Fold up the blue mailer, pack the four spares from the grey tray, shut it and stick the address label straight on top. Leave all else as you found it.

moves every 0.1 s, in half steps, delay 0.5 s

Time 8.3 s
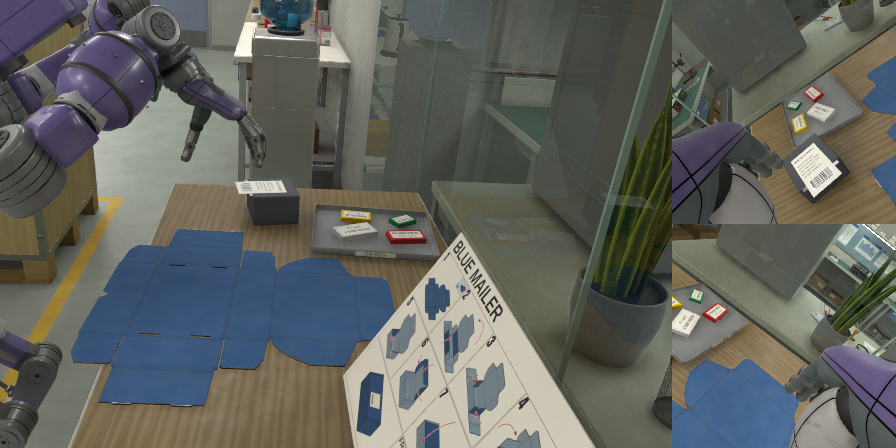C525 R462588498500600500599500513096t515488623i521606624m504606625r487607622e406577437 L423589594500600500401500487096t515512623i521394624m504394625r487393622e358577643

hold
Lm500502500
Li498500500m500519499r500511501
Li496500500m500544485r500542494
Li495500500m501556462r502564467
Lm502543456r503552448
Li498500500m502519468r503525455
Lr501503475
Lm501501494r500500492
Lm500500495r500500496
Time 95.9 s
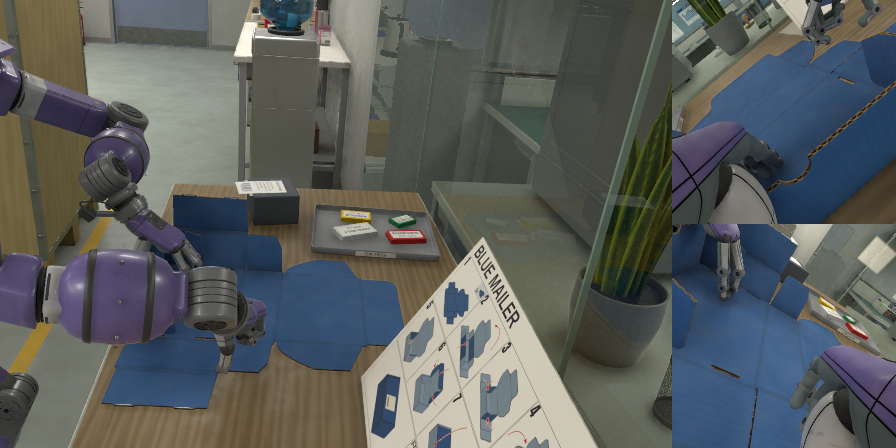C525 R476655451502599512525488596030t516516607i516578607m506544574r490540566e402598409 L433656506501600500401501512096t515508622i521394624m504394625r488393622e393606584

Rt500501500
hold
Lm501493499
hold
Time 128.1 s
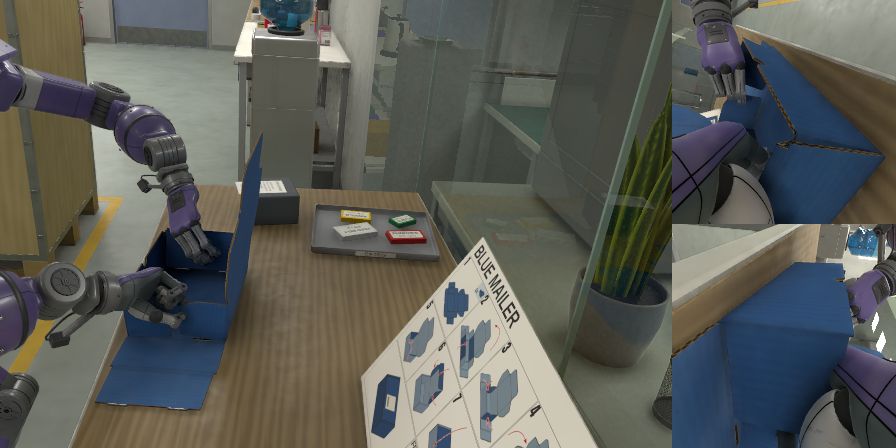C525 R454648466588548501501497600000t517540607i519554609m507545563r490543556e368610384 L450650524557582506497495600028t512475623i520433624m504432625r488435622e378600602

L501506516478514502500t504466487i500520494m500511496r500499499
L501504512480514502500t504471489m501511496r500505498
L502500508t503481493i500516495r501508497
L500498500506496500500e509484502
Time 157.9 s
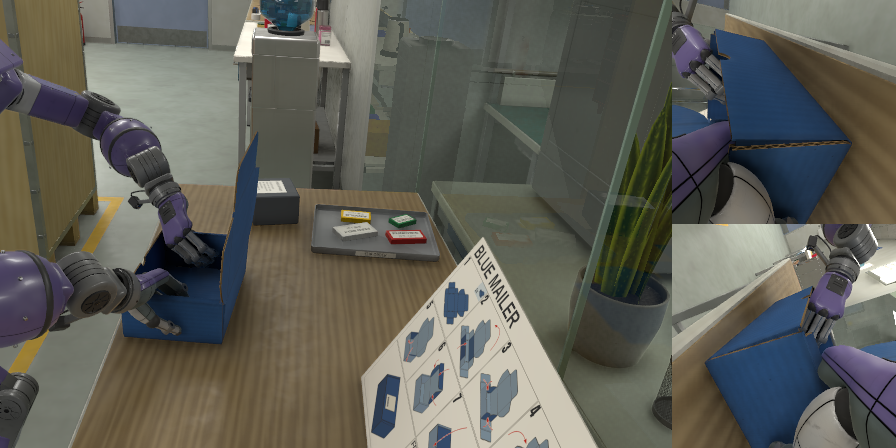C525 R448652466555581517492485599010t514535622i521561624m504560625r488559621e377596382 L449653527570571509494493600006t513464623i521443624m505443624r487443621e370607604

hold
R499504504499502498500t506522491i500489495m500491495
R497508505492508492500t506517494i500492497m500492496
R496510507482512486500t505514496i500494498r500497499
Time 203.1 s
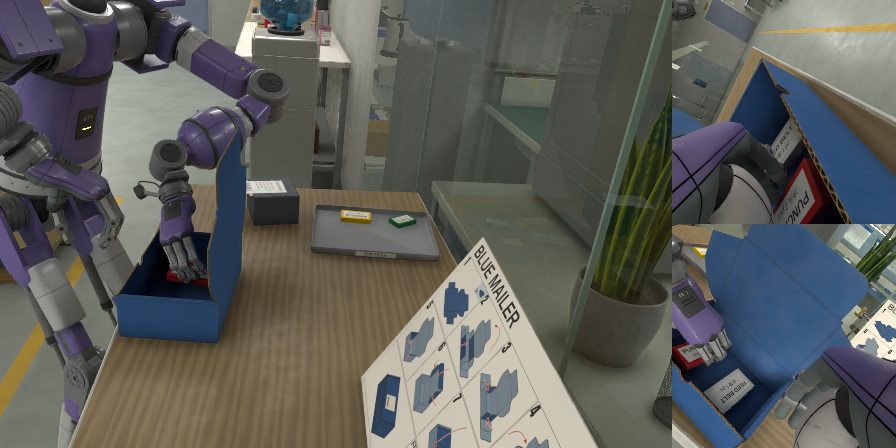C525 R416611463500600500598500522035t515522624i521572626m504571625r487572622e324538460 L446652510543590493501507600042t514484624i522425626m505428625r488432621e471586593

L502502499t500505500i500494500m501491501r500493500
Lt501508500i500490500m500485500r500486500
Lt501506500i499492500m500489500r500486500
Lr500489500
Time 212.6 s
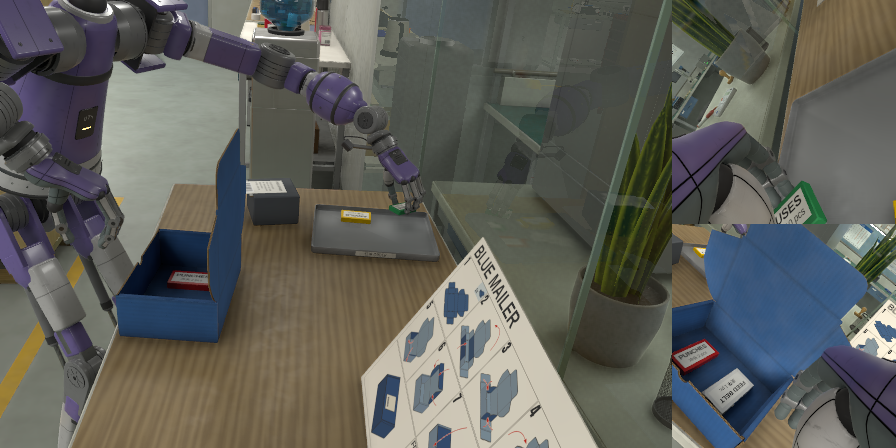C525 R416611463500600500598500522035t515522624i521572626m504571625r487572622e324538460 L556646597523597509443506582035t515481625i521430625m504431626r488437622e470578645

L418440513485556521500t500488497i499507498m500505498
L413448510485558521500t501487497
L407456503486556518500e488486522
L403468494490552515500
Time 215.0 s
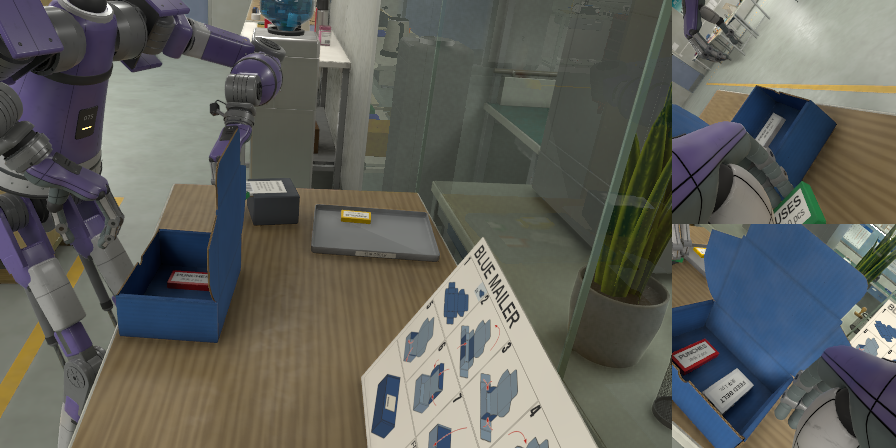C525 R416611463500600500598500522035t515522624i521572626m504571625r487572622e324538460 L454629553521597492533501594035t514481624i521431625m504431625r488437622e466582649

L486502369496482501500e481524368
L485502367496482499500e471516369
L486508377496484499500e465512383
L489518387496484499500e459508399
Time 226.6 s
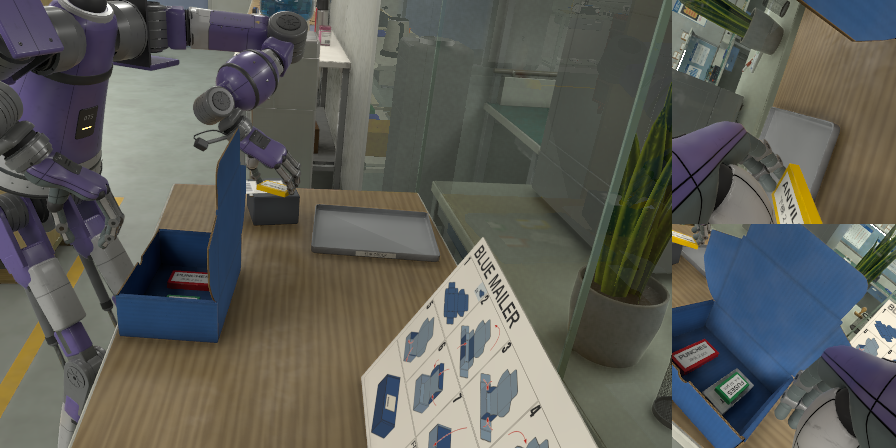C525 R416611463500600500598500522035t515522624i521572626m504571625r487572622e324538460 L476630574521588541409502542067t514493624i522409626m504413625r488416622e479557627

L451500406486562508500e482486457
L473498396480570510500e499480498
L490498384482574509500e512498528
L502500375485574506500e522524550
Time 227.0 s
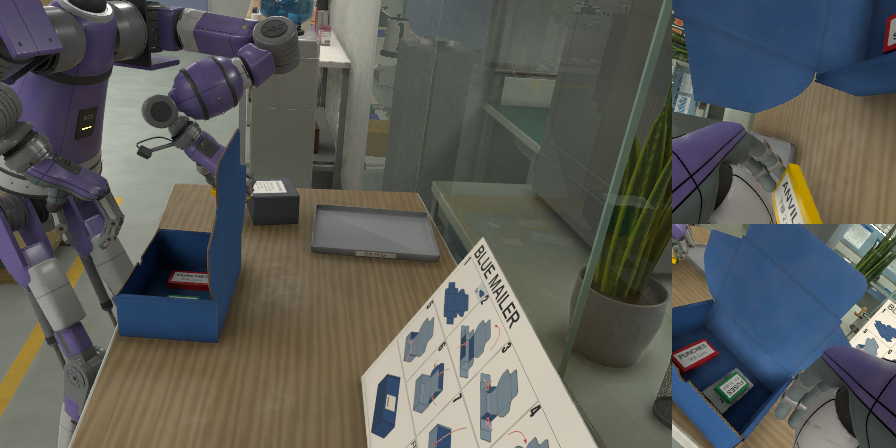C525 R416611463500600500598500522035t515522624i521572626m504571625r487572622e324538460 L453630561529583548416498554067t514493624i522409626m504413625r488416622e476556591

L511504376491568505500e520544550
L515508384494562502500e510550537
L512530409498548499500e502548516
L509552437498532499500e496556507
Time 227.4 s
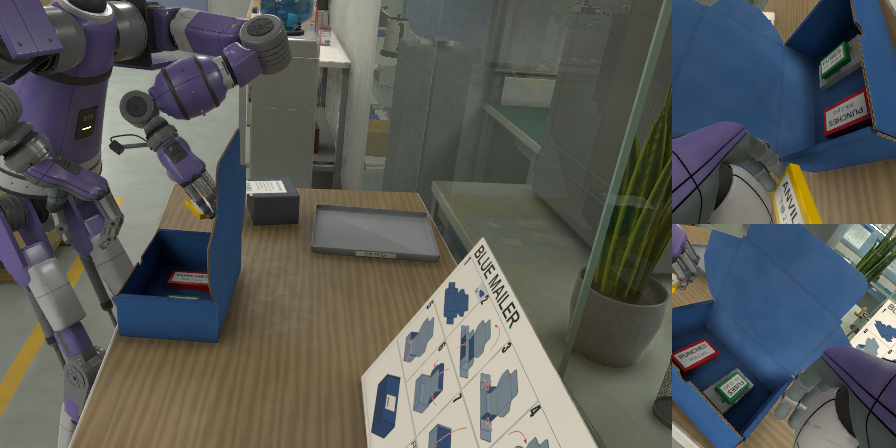C525 R416611463500600500598500522035t515522624i521572626m504571625r487572622e324538460 L444631540541588524447501585067t514493624i522409626m504413625r488416622e472554579

L506576469498516501500e491576511
L505586488e487588520
L504570499498502501500e488576522
L504548501t499491500i499507500m500503500e490552517
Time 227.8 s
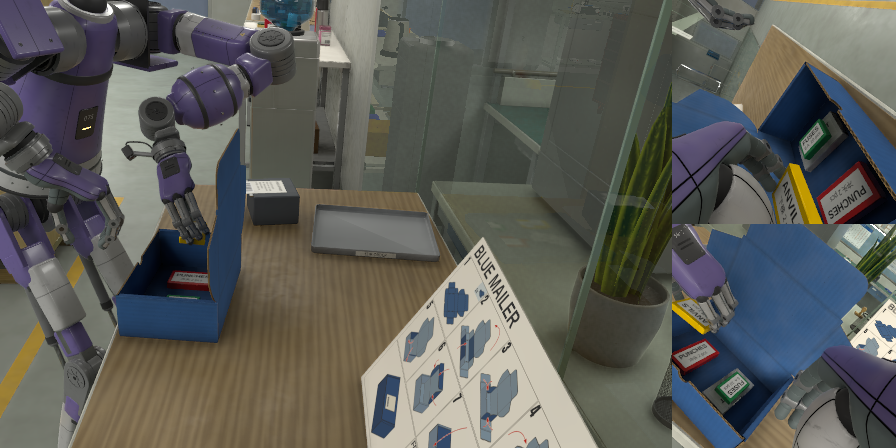C525 R416611463500600500598500522035t515522624i521572626m504571625r487572622e324538460 L445633515544590500490504599067t514493624i522409626m504413625r488416622e475561586

L502522501t500496500i500502500m500501500e495526512
Lt500501500i500499500m500499500
Li500499500r500498500
Lt500502500i500498500m500498500r500497500
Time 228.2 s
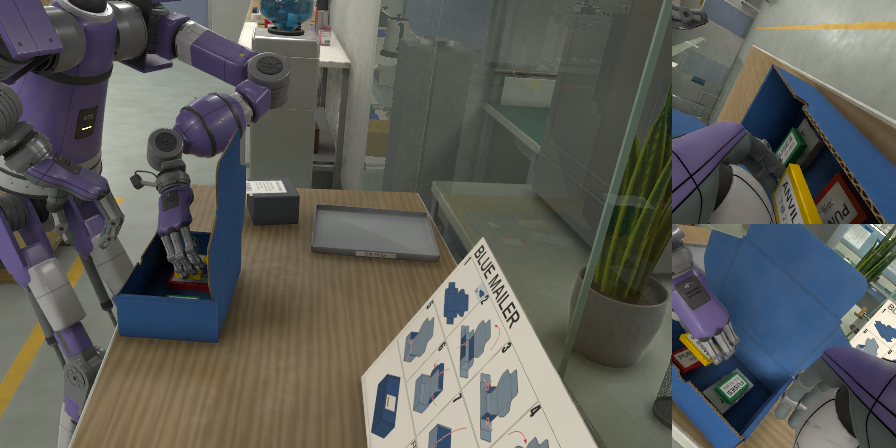C525 R416611463500600500598500522035t515522624i521572626m504571625r487572622e324538460 L446647509544590495501505600067t514493624i522409626m504413625r488416622e473575588

Lt500502500i500498500m500497500r500496500
Lt500506500i500495500m500492500r500494500
Lt500512500i499493500m500485500r500487500
Lt501510500i499495500m500488500r500488500
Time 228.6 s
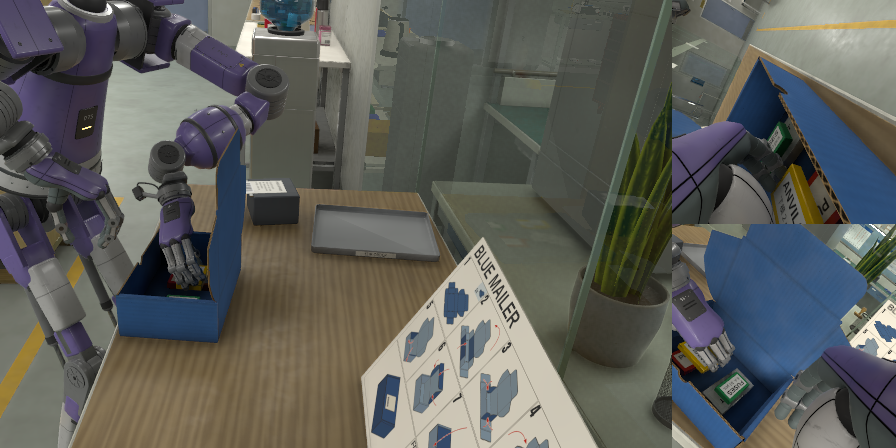C525 R416611463500600500598500522035t515522624i521572626m504571625r487572622e324538460 L446651509544590494501506600069t514494624i522408626m504413625r488416622e471582590

Li499497500m500494500
Li499500500m500501500
Li500501500m500501500
Li500501500m500501500
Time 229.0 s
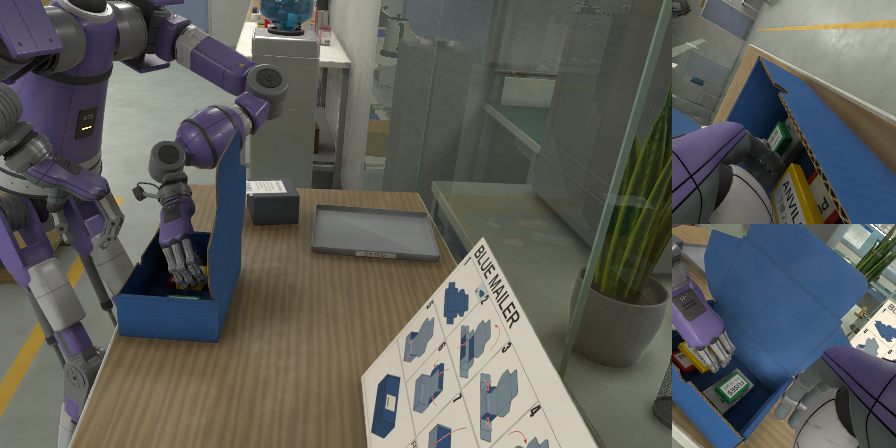C525 R416611463500600500598500522035t515522624i521572626m504571625r487572622e324538460 L446652509544590495501506600078t514498624i522403626m504407625r488410622e471582590

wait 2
L500478500t500502500i500498500m500499500r500498500
L500450500
L502414499t500501500e516446499
L502394499t500496500i500503500m500503500r500502500e518430499
L500404500t500491500i500509500m500509500r500508500e514436498
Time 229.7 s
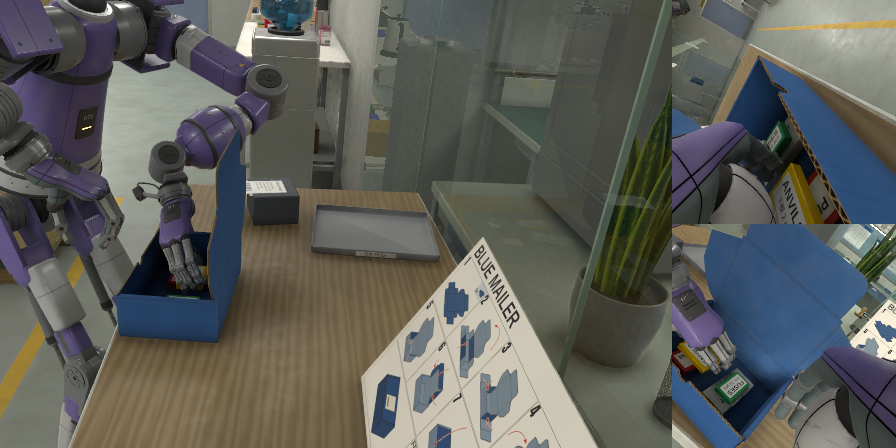C525 R416611463500600500598500522035t515522624i521572626m504571625r487572622e324538460 L446652509544590495501505600092t515507624i521400626m504400625r488400622e471582590

L500436500t500488500i500511500m500512500r500511500e508458500
L500468500t500489500i500510500m500512500r500511500e504478499
Lt500488500i500510500m500512500r500511500
Lt500488500i500510500m500512500r500511500
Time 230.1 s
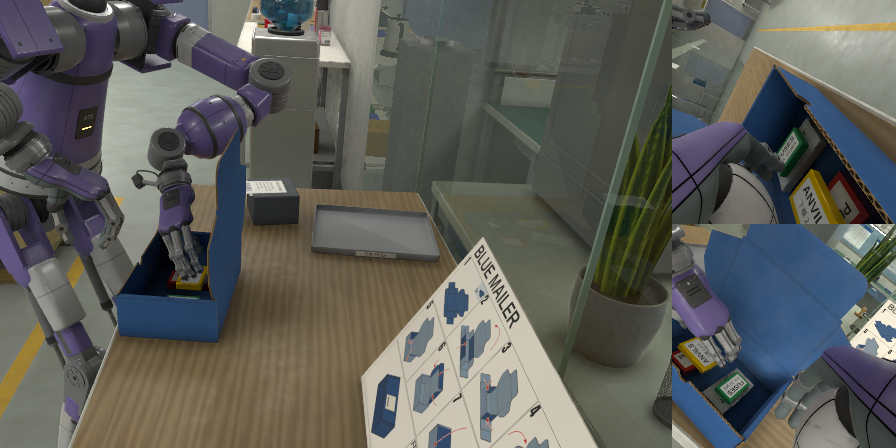C525 R416611463500600500598500522035t515522624i521572626m504571625r487572622e324538460 L446642509544590494501506600095t515508624i521398625m504399625r487398622e473577591

L500500500t500489500i500510500m500512500r500511500
Lt500490500i500511500m500510500r500512500
Lt500492500i500505500m500505500r500505500
Lt500498500i500506500m500503500r500505500
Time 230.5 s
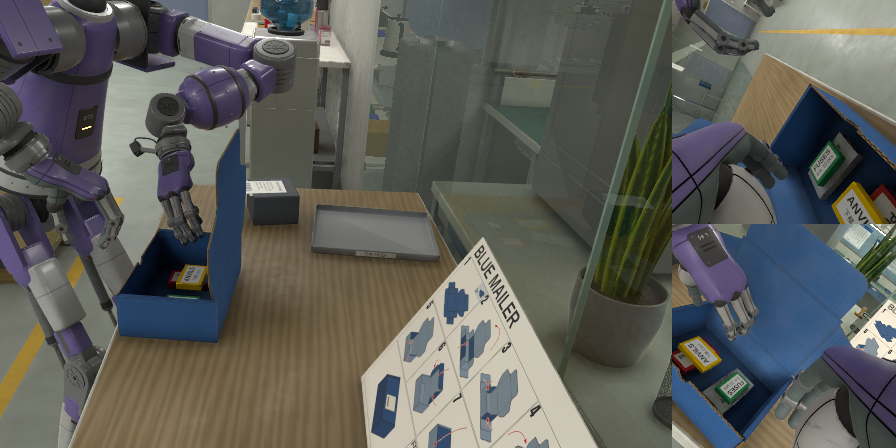C525 R416611463500600500598500522035t515522624i521572626m504571625r487572622e324538460 L446628509544590495501506600072t515497625i521410626m504410625r488409622e475567591

Lt500497500
Lt500498499i500505499m500502500 B500499501
Lt500499500i500502500m500501500 B499497502
Lt500499500 B497493505
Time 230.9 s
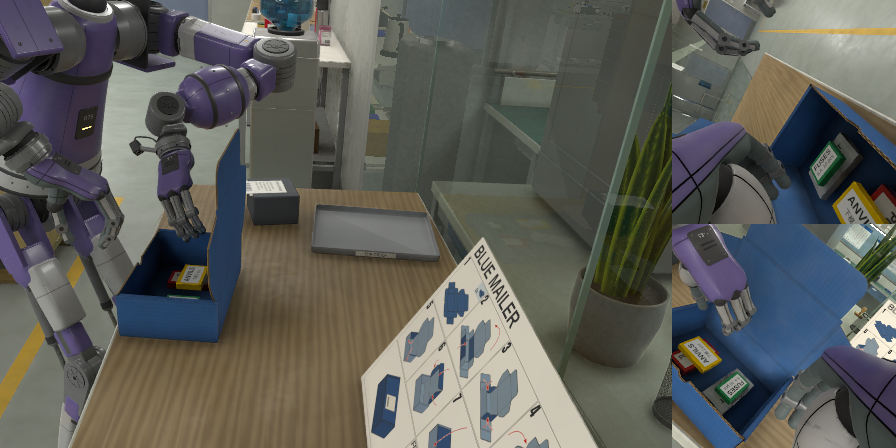C525 R416611463500600500598500522035t515522624i521572626m504571625r487572622e324538460 L446628509544590495501505600042t515482625i521424626m504426625r488424622e475567590

Li500499500 B495489507
B493485510
B492482512
B490478515
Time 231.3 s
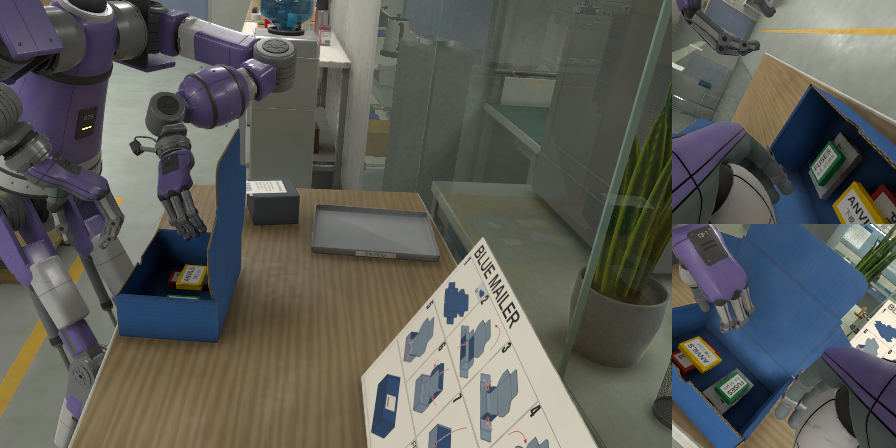C525 R416611463500600500598500522035t515522624i521572626m504571625r487572622e324538460 L446628509544590495501505600036t515479624i521428626m504428625r488427622e475567590

B489475517
B488472519
B488469521
B486466523
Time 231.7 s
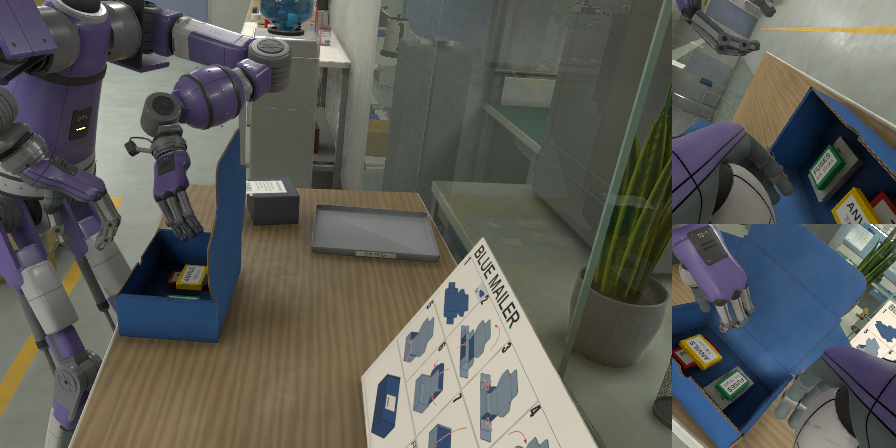C525 R415611461500600500597500524035t515522624i521572626m504571625r487572622e323538456 L444628508544590495499505600035t515478624i521429625m504428625r488427622e472567590

B485465525
B484463526
B484461527
B483460527
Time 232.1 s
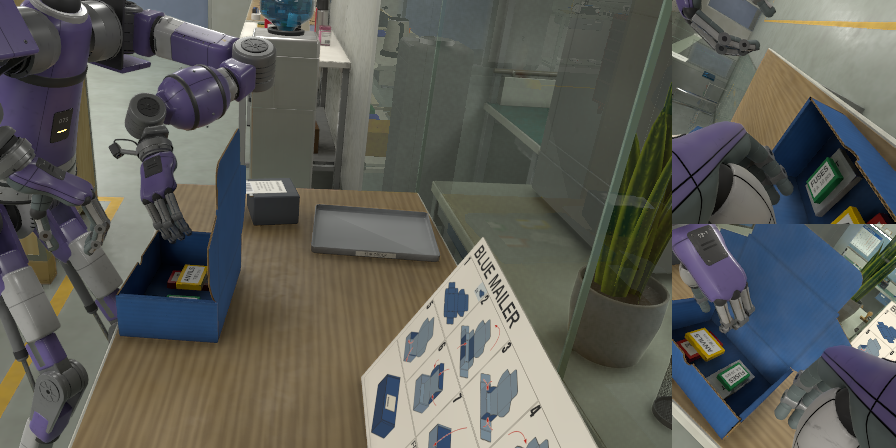C525 R412611456500600500596500528035t515522624i521572626m504571625r487572622e320538447 L439628505544590497494505600035t515478624i521428625m504428625r488427622e463567587

B483459528
B483459528
B483458528
B483458529
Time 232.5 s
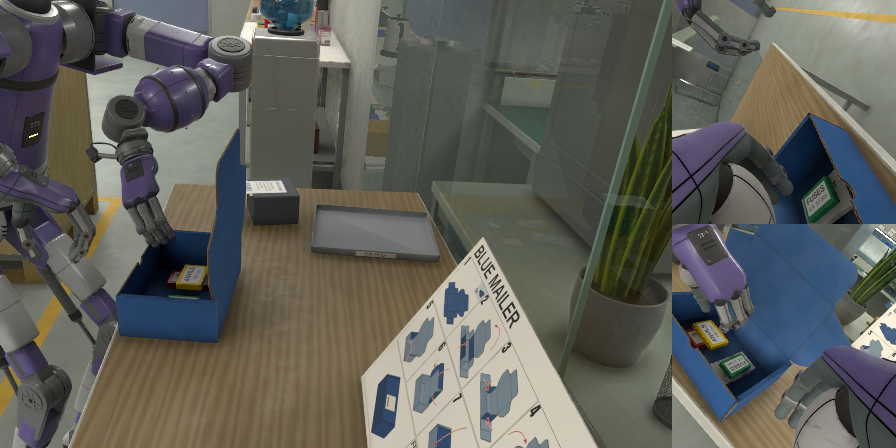C525 R409611449500600500594500535035t515522624i521572626m504571625r487572622e318538433 L432628499544590501488505599035t515478624i521428625m504428625r488427622e450567583

B483458529
B483460528
B483461527
B485463525
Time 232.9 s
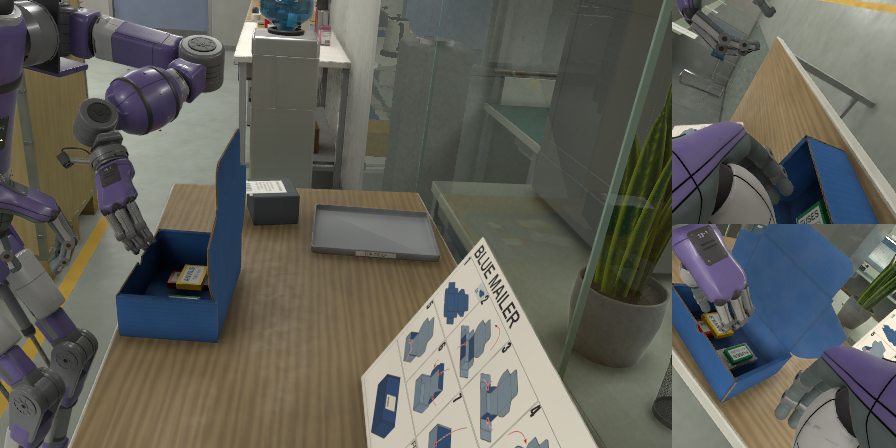C525 R406611441500600500591500542035t515522624i521572626m504571625r487572622e316538418 L425628492544590504480505598035t515478624i521428625m504428625r488427622e437567578

B486465524
B486467522
B487470521
B488472519
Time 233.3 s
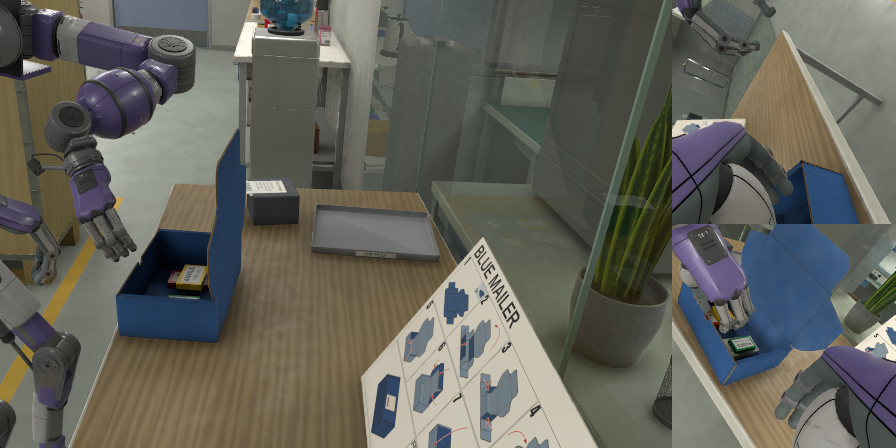C525 R403611430500600500586500551035t515522624i521572626m504571625r487572622e316538398 L418628483543590508471505595035t515478624i521428625m504428625r488427622e420567569

B489475517
B491478515
B492482513
B494486510
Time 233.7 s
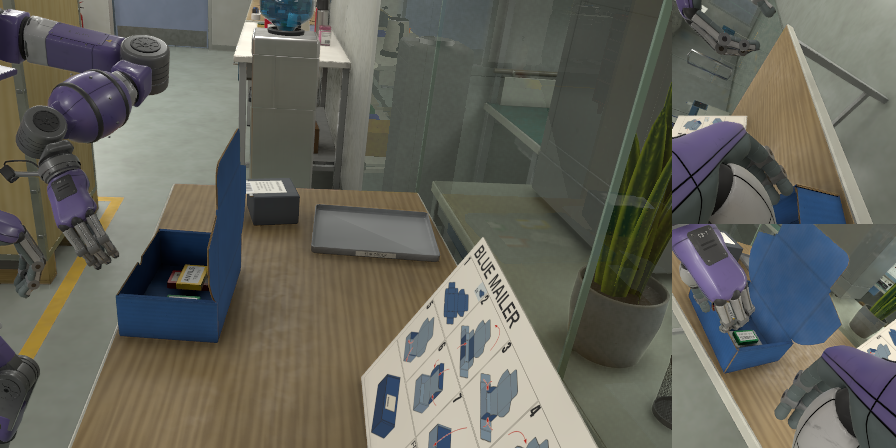C525 R402612423500600500583500556035t515522624i521572626m504571625r487572622e317538387 L413628477543590511465505594035t515478624i521428625m504428625r488427622e411567564

B495490507
B497494504
hold
hold
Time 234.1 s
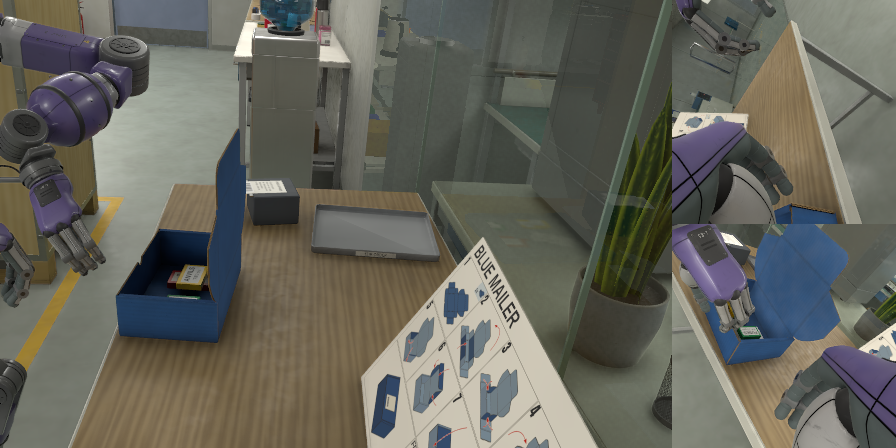C525 R401611418500600500580500560035t515522624i521572626m504571625r487572622e318538377 L409628472542590513461505592035t515478624i521428625m504428625r488427622e403567558

hold
R510496507498490499500 L511492518504510501500
R521492517493476496500 L523484537509522502500
R540486532488454493500 L542470569517538501500
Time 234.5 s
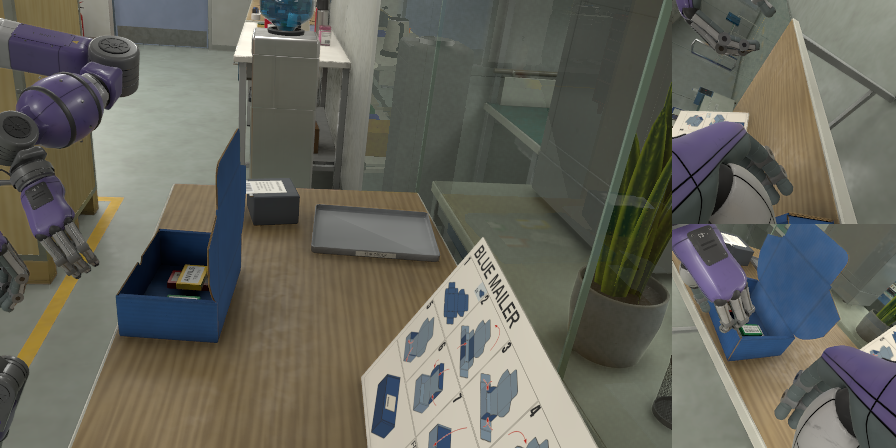C525 R400611415500600500579500561035t515522624i521572626m504571625r487572622e318538373 L408628470542590514458505591035t515478624i521428625m504428625r488427622e400567556

R554482543485440490500 L555460592521548502500e474396599
R561480547483434490500 L562454603524554504500e462376594
R558480544483436490500 L561454599522554504500e456376566
R553482539483442490500 L554458589519548503500e458392543
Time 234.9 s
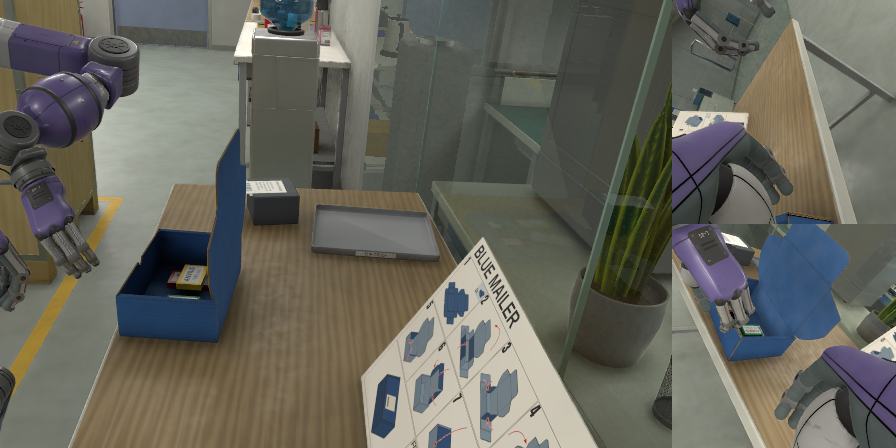C525 R401611416500600500578500563035t515522624i521572626m504571625r487572622e319539373 L408627471542590514460504592035t515478624i521428625m504428625r488427622e400566557

R547484534485446492500 L551460579517542501500
R542484532486452494500 L547464570515538502500
R546488537486446494500 L551464579519542503500e480538555
R553480541483440490500 L557458592521550502500e483560557
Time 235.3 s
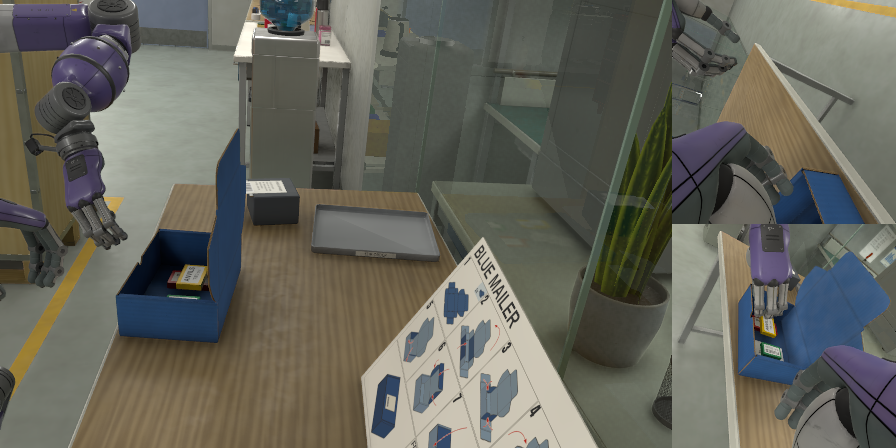C525 R411608423508599492549503587035t515522624i521572626m504571625r487572622e332558371 L418620488545588513491490599035t515478624i521428625m504428625r488427622e395547575

R559480546482434488500 L561456605524556504500e488542537
R563474547482430486500 L565446606526560503500
R563482545480428489500 L563454605528560504500
R564478544480428487500 L566454602526560503500
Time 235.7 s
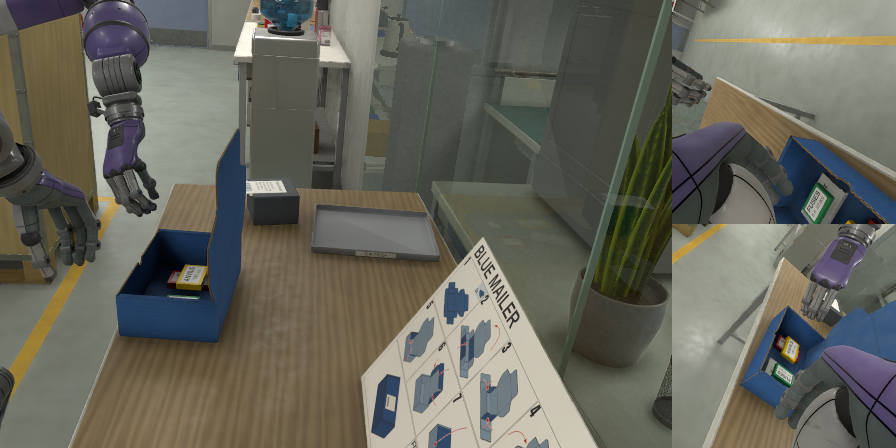C525 R422604431520597486508512599035t515522624i521572626m504571625r487572622e356576381 L430611506548588509525477594035t515478624i521428625m504428625r488427622e386534586

R563478547480430487500e572450563 L570464580523556500500
R565480546480430489500e565432561 L577478543518552497500e539498433
R567486539485436490500e555440563 L569494508513540496500e541502424
R572494536488446489500e550458573 L553502489507528496500e532506435
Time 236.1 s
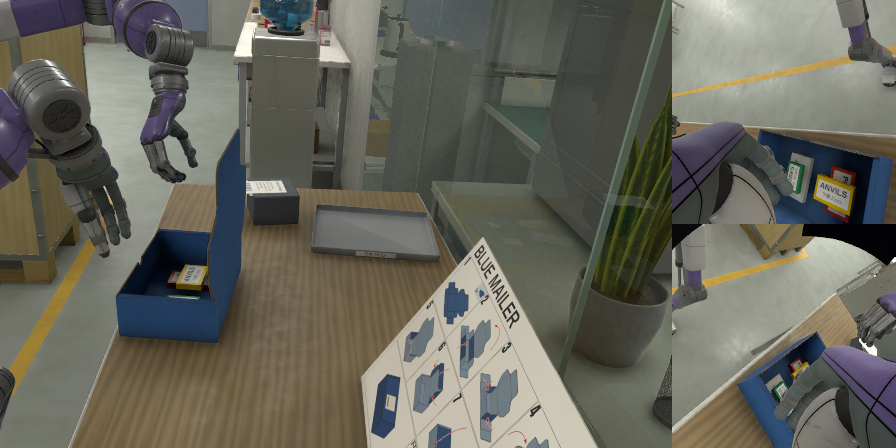C525 R433600439532594487469523592035t515522624i521572626m504571625r487572622e371577391 L441603524549587505554466577035t515478624i521428625m504428625r488427622e385539591

R567502533493458490500 L532506487505516496500
R551504525496472493500 L513504494
R529504515499484496500
R514502504
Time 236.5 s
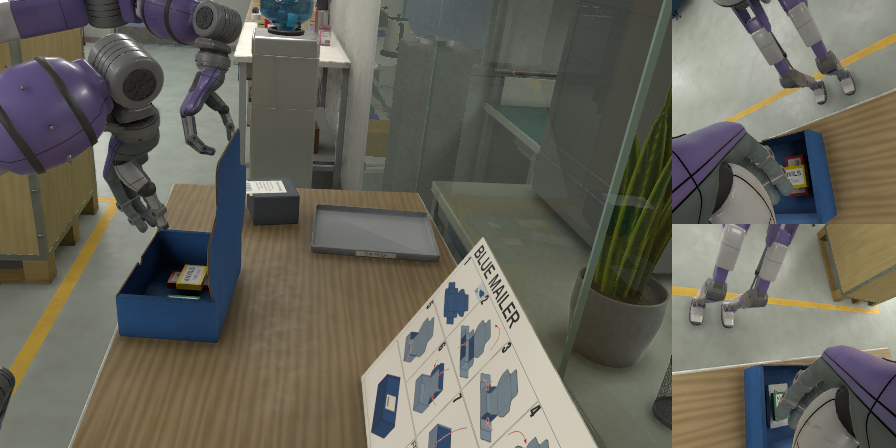C525 R447596449544589494431539561035t515522624i521572626m504571625r487572622e387568406 L456595540549587497579457544035t515478624i521428625m504428625r488427622e390540583

L499500498
hold
hold
R500514500 L502512499500502500500
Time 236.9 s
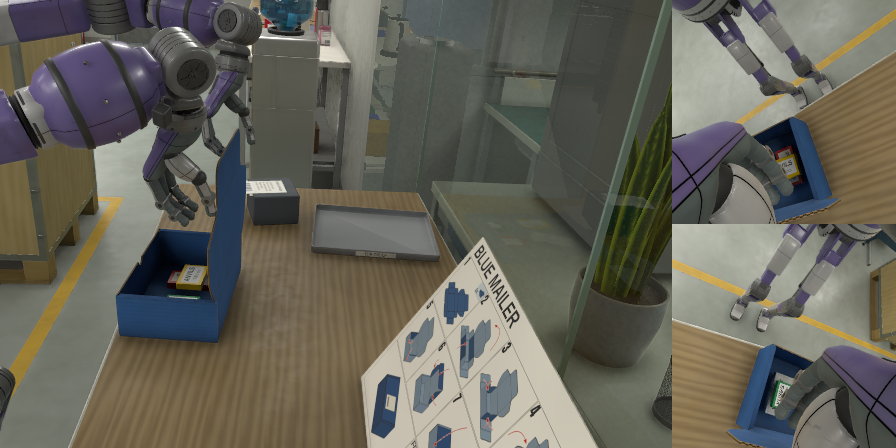C525 R461595456550587504418546535035t515522624i521572626m504571625r487572622e395561420 L463596538550586494583454531035t515478624i521428625m504428625r488427622e395541573

R500528500501498502500 L502528499
R500552500 L502550501499504502500
R500564500501496502500t500503500i500497500m500497500r500497500 L502562501499506504500t500497500i500503500m500503500r500504500
R499562498501496504500t500505500i500494500m500495500r500495500 L501560502499506504500t500495500i500505500m500505500r500506500
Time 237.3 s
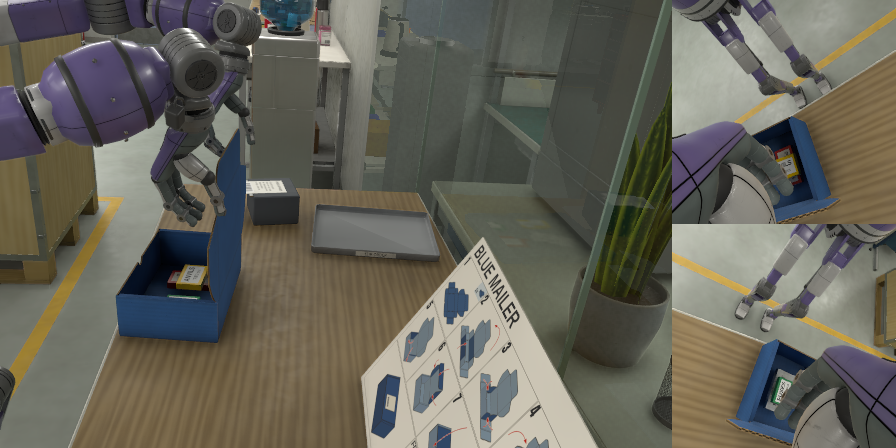C525 R462595456550586505418546533035t515522624i521572626m504571625r487572622e396560422 L463596538550586494583454532035t515478624i521428625m504428625r488427622e395541573

R499544498m500495500r500495500 L500544500499504502500t500495500m500505500
R498524501501498504500t500504500i500494500m500495500r500495500 L500524500499502502500t500495500i500505500m500505500r500506500
R498508501501498504500t500503500i500494500m500495500r500495500 L500510500499502502500t500496500i500505500m500505500r500506500
Rt500503500i500494500m500495500r500495500 L500500500499502504500t500496500i500505500m500505500r500506500
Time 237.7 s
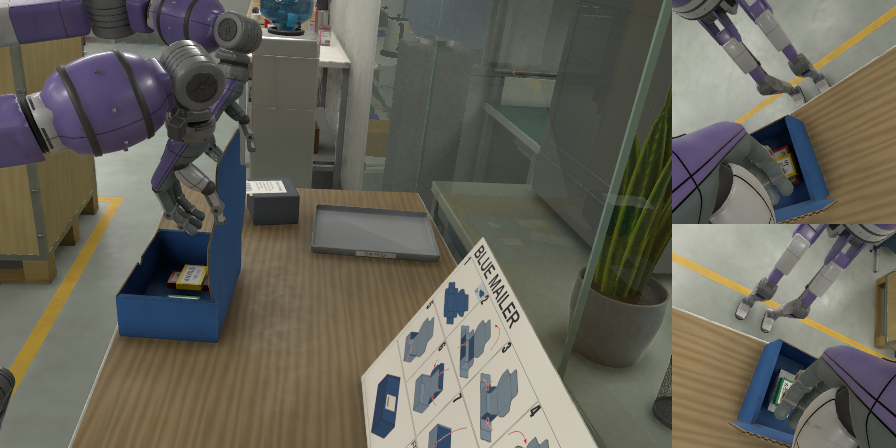C525 R462601456550587506417546532035t515522624i521572626m504571625r487572622e396563422 L463601538550586493584454530035t515478624i521428625m504428625r488427622e395543573

R498500501501500504500t500504500i500494500m500495500r500495500 L498500501499500504500t500495500i500505500m500505500r500506500
R498498501502500506500i500494500m500495500r500495500 L498500499499500504500t500495500i500505500m500505500r500506500
R498498501502500506500t499504500i500494500m500495500r500495500 L498500499499500504500t500495500i500505500m500505500r500506499
R500500500501500504500t499504500i500494500m500495500r500495500 L498500501499500504500t499499500i500505500m500505500r500506499
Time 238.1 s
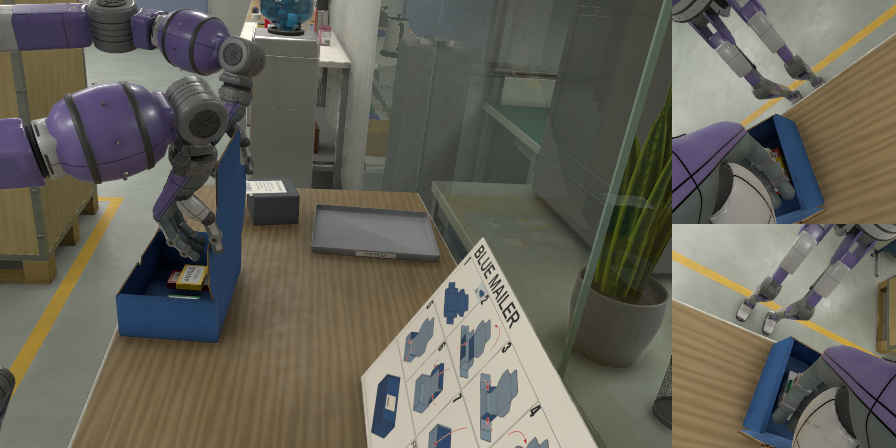C525 R462611456548588507415543531024t515526624i521566626m504566625r487567622e396568422 L463611538547588491586457528024t515473625i521433625m504434625r488433622e396549572

R500500500501500504500t500505500i500494500m500495500r500495500 L498500501499500504500i500505500m500505500r500506500
R498500501501500504500t500505500m500495500r500495500 L498500501499500504500i500506500m500505500r500501500
R496500501502502506500t500501500m500499500r500494500 L498500501497498505500i500506500m500505500
R490502503504514505500t501513496i499492497m500497498r500497499 L491502498497486505500t501485495i500506497m500502498r501504498
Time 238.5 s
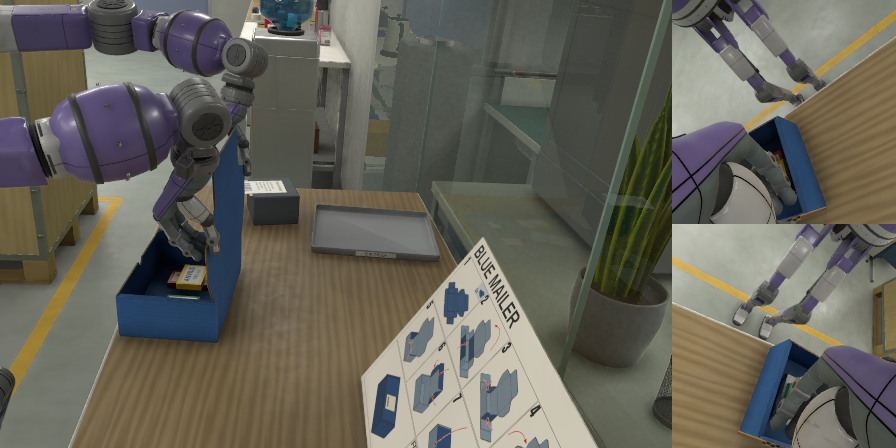C525 R462611456545589509414540531014t516530624i521558626m504560625r487561622e396567424 L463611538545589490587460528013t516468625i521439625m504440625r488441622e397550571

R481502505505530503500t503526489i499486493m500494496r501495498 L482502495495470504500t503472489i499512493m500505496e490488532
R472506510509546502500t504534483i498482490m500492495r501493497 L471504492493454504500t505464483i499515491m501508495r501505498e478490556
R466506514513558503500 L465506487487442504500t504468485m501510495r501506498e472494568
R462510519519566503500t504532484i496483491m501491496 L462508484480434504500r501506497e460498580
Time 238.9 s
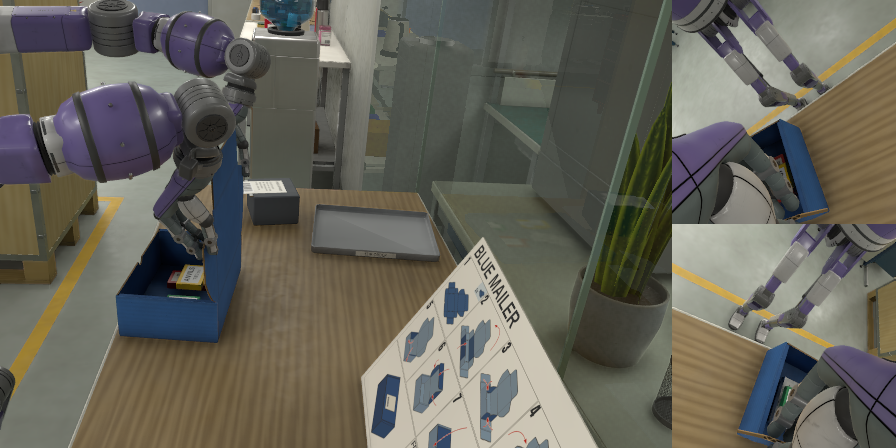C525 R461610457542590509413538531005t515533625i521552626m504554626r487555622e397567425 L463611538542590489588463528008t515469625i521445626m504446626r487446623e398550569

R463512523525570501500i497482491e450542433 L461510480476430503500e456500581
R465514524529570500500t504531485 L464514477473430501500e453506576
R470516525532570497500i498481490r501494497 L468514476468430499500i500515492e451506570
R473518528536568494500 L474516474465430495500e451510564
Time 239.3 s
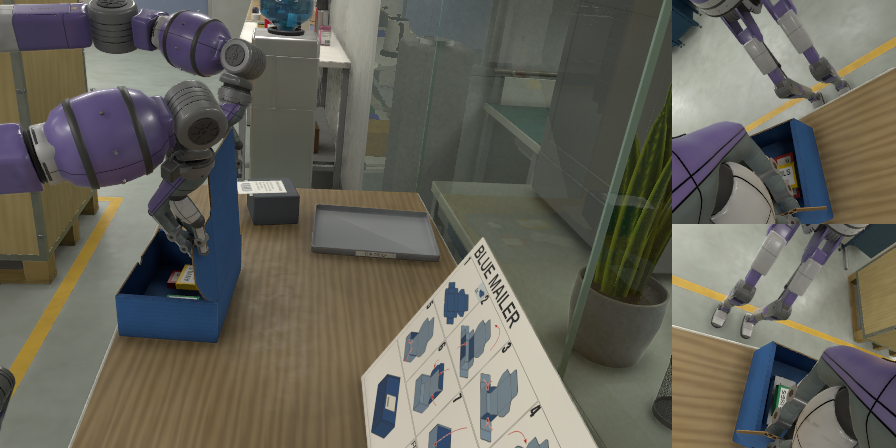C525 R458611457541591505419534548000t515536624i523548624m504552624r487553622e394570420 L459611537541591494583466545000t515463623i520450624m504447625r488446622e396549574

R480518526535562490500 L480516474465436493500e458504549
R484518525528556490500 L485516475471444492500
R491514521520550490500 L490512480481450491500t504471486i497514493
R495512520514542492500 L495510483485458492500
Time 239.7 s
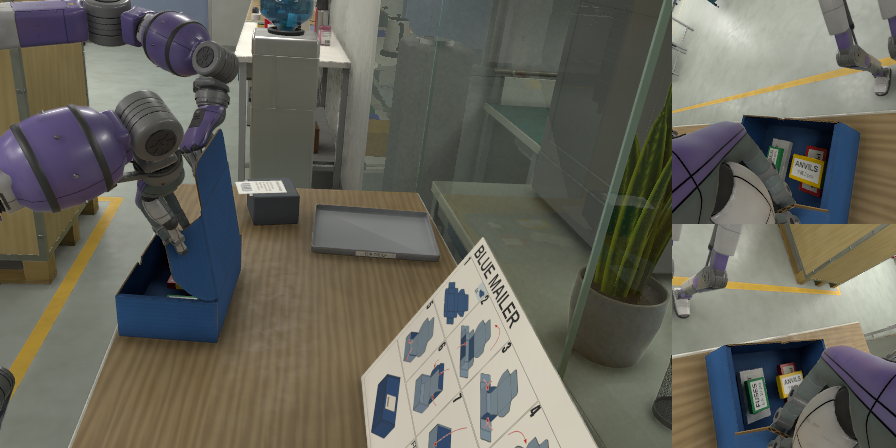C525 R450612461541591499451523584000t515537623i521549625m504551624r487553622e385578407 L452613533541591500552477582000t515462623i519450624m504448624r488446622e387549590

R498510515510532493500 L496508487488468493500e498478499
R494514510507522490500 L493512491491480490500e493518510
R487522504503510481500 L486520496495490483500e480556526
R479532500500502469500 L478530502498498471500
